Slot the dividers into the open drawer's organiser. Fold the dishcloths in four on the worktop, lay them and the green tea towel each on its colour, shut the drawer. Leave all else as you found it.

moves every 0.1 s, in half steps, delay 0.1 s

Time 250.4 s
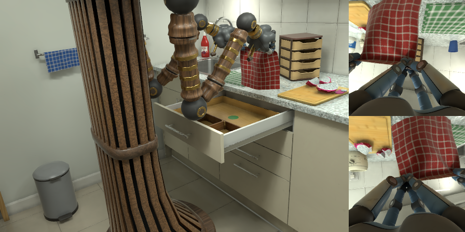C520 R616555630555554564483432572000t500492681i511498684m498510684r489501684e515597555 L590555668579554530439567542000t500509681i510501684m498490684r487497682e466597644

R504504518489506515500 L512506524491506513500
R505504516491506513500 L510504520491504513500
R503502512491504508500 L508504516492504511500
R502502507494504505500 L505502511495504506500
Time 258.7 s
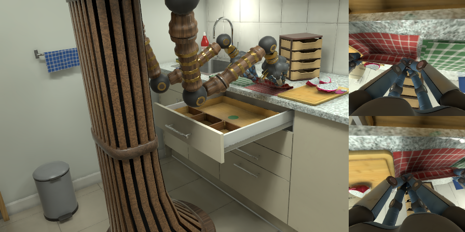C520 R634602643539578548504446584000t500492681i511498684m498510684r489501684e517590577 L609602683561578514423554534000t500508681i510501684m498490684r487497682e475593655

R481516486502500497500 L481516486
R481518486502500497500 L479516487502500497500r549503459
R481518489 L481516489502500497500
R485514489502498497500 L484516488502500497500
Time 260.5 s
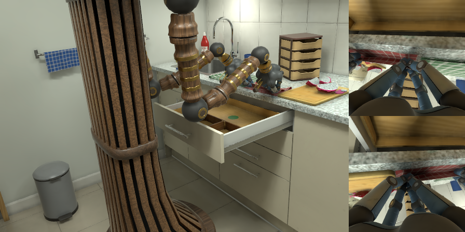C520 R627609638543575551501443582000t500492681i511498684m498510684r489501684e515597551 L602609678565575515426557535000t500508681i510501684m498490684r487497682e463597645

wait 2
Rt500534475i447502461m502448461r553499461 Lt500465474i448499461m502552461r548503460
Rt500522484i458502471m502461474r542499471 Lt500476482i462499474m502539474r537503472
Rt500500495i487502488m502489491r513499488 Lt500498493i490499491m502511491r510503490
Rt500486499i504502492m502513497r496499492 Lt500514498i513499497m502487497r490503498
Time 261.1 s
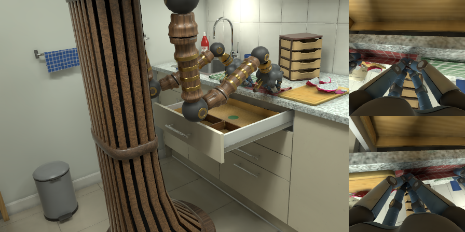C520 R627609638543575551501443582000t500491680i511498684m498511684r489501684e515597551 L602609678565575515426557535000t500509680i510501684m498489684r487497681e463597645

Rt500482501i516502497m502516496r484499497 Lt500514499i515499495m503484495r488502498
Rt500483500i518503496m502520496r483499496 Lt500516501i518498496m503481496r487501499
Rt500494500i513501500m500511498r488500500 Lt500506501i510499499m501490499r493500501
Rt500497500i503500500m500502500r497500500 Li503500501m500498501r498500501
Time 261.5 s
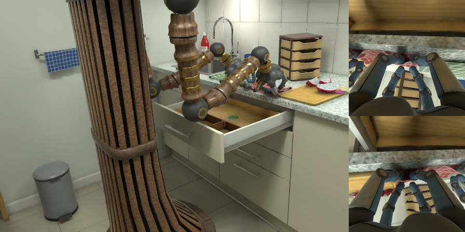C520 R627609638543575551501443582033t500475678i526501678m500527678r473500678e515597551 L602609678565575515426557535033t500526678i527500678m500473678r474500678e463597645

Rt500499500i499499500m500499500r502500500 Lt500499500i499500500m500501500r501500500
Rt500507497i489499495m500489495r511500495 Lt500492496i489500495m500511495r511500494
Rt500508496i488500494m500488494r512500494 Lt500487494i482500491m500518491r519500491
Ri491500496m500491496 Li485500493m500515493r515500493
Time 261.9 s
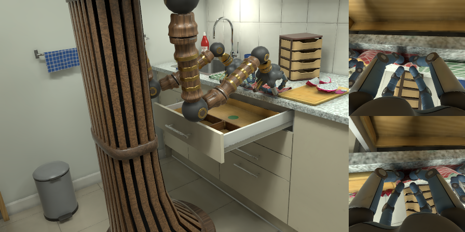C520 R627609638543575551502443582019t500480676i519500674m500519674r482500675e515597551 L602609678564575515426557535015t500517675i517500674m500483674r484500674e463597645

Rt500502499i497500499m500497499r503500499 Lt500496498i494500497m500506497r507500497
Lt500500501i500499501m501500501r501501500
Rt500500501 Lt500502502i503499503m501496503r498501502
Ri501500501m500501501 Lt500503502i505499503m501495503r496501502
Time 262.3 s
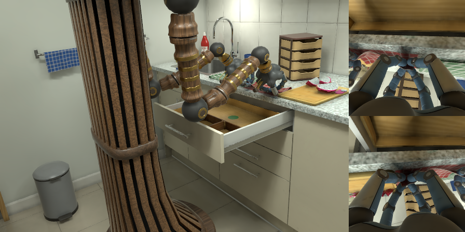C520 R627609638543575551502443582015t500482675i516500673m500516673r485500673e515597551 L602609678565575515426557535010t500515675i514501673m500486673r487500673e463597645

Rr499500501 Lt500503502i505500503m500495503r496500503
Rt500500501m500502502 Li504500502m500496502r496500502
Rt500499501i502500502r498500502 Lt500502501i503500502m500497502r497500502
Rt500498501i503500502m500503502r497500502 Li503500501m500497501
R497498498t500498501i503500502r497500502 L497498498t500501501i502500501m500498501r498500501
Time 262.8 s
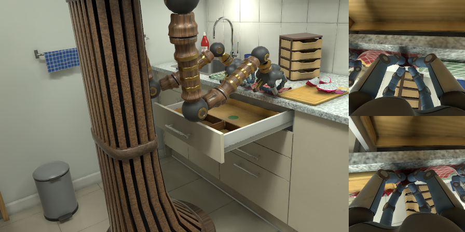C520 R627609638543575551501443582017t500482676i517500675m500518675r483500675e515597551 L602609678565575515426557535019t500519677i520500677m500480677r481500677e463597645

R494498495m500502501 L494498495t500505502i505500502m500496502r494500502
R488498493 L488498493
R483498490t500499501i502500501m500502501r498500501 L483498490
R478498486i503500501m500503501 L479498487
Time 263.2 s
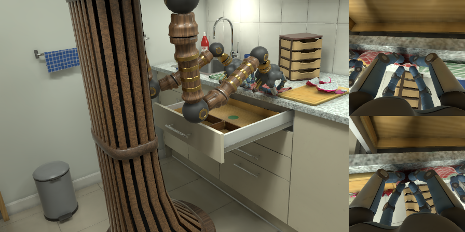C520 R625609637543575551502443582021t500480677i520500677m500520677r480500677e516598546 L600609677565575515426557535028t500524679i524500679m500476679r476500679e461598644

R475500484t500499501r498500501 L475498484t500501500m500499500
R473498483499498502500i502500501m500502501r498500501 L473496483
R473494480 L472494484
R474492481t500497501i503500502m500502502r496500502 L472492487
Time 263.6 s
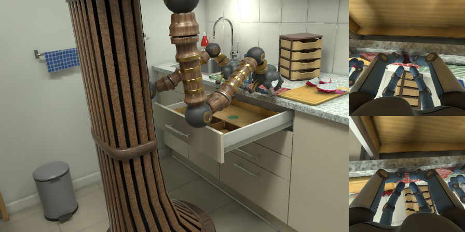C520 R619609633543575550501444583025t500479678i522500678m500523678r478500678e519598534 L595609674565575515426557535030t500525679i525500679m500475679r476500679e457598640

R477490481500500500500i502500501m500502501r497500501e517498453 L474488488
R485488487 L480490490
R492494494t500499500
hold
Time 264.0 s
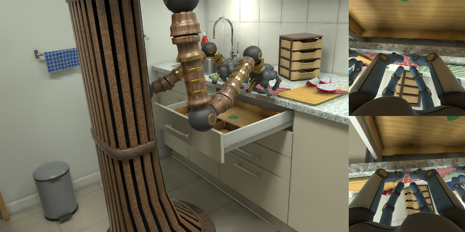C520 R616607631543575550502444583029t500476679i524500679m500525679r476500679e521598527 L591607672565575515426557535030t500525679i525500679m500475679r476500679e454599638

L499500502
hold
hold
R497494498t500495500i505500500m500504500r495500500 L496494499t500504500i504500500m500496500r496500500
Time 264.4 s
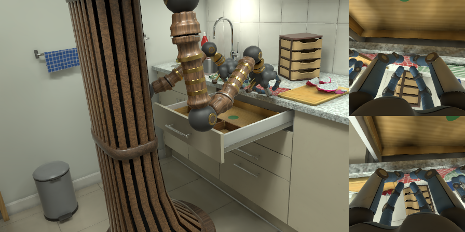C520 R616607631543575550502444583030t500476679i524500679m500525679r476500679e521598527 L591607672565575515426557535030t500525679i525500679m500475679r476500679e454599638

R496490499499500502500t500492500i508500500m500508500r492500500 L494492498t500510500i510500500m500490500r490500500
R496484499496502502500t500493500 L488486499499500502500
R494476501495502504500 L483480500498500503500
R492470504492502507500 L479474505498500503500
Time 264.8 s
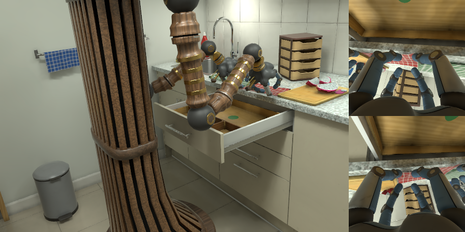C520 R616605631542577549503445584044t500468679i531500679m500532679r469500679e520598530 L589605672564576515425556535047t500534679i533500679m500467679r467500679e454599638

R492468504491502508500i501500500 L477472508498500506500
R493470510490502510500 L477470515497498508500
R492474514488502509500 L475470521496498512500
R492478524487502511500e477470629 L473470527495498514500
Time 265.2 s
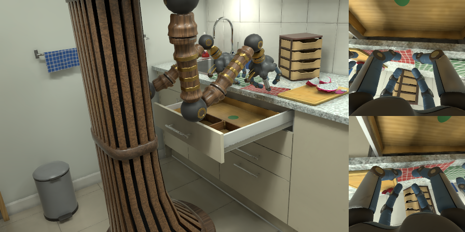C520 R615599632537582544507450587046t500467679i532500679m500533679r468500679e514597552 L584599674560579514422554533049t500535679i535500679m500465679r466500679e456598640

R495480531487500511500e488464625 L472470532496498512500
R494482538486500509500e498462610 L471472533498498513500
R495484541486500509500e505460595 L470474535497498515500
R496486546487500511500 L469476539497498515500
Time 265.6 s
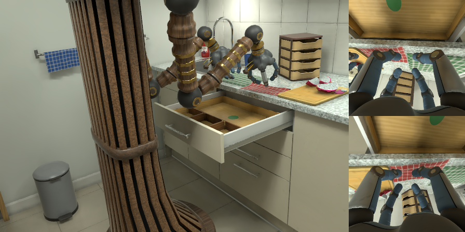C520 R613595639530588536510460591046t500467679i533500679m500533679r468500679e512591576 L578593681552585512417547531049t500535679i535500679m500465679r466500679e462597646

R495488551487500511500 L468476541495498514500
R494490552486502509500 L469480539496498512500
R495490548488500509500 L472484539496498512500
R495492531492500507500 L480488527498498509500
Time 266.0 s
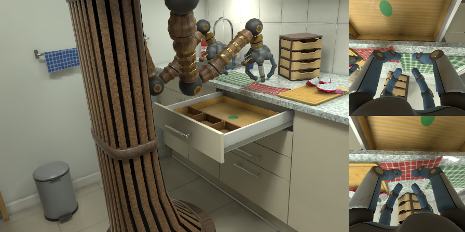C520 R612593652522594526514471595046t500467679i533500679m500533679r468500679e515580596 L570589692543590510412539528049t500535679i535500679m500465679r466500679e469595655

R498496513 L490494510499500504500
R499498504499500502500 L495496504499500504500e504496518
R498498503499500502500 L495496504e503496522
R498498506497500500500 L494498505500498503500e501496518
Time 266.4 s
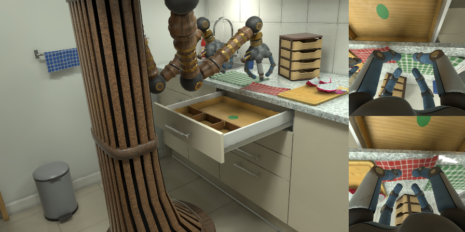C520 R612592654520595524514473595046t500467679i533500679m500533679r468500679e516578599 L569588694540591510411536528049t500535679i535500679m500465679r466500679e470594657

R498498506 L498494506e502496521
R498498506499500502500 L506484505e500490540
R498498506 L509482504500502497500e494486555
R498498506499500502500 L501488506e485486561
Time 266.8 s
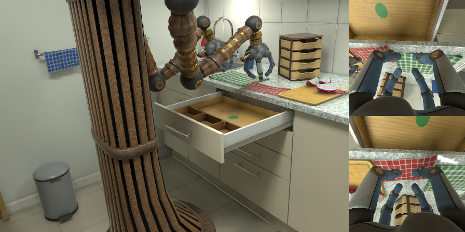C520 R612593656519596522515475596046t500467679i533500679m500533679r468500679e516577601 L569586696539591510411535527049t500535679i535500679m500465679r466500679e470593662

R498498506498500503500 L491498506499500502500e477486562
R498498506 L481508506498498506500e469484562
R497498515496498502500 L477512515497500510500e472478566
R493500527492498504500 L475504527495500514500e474462593
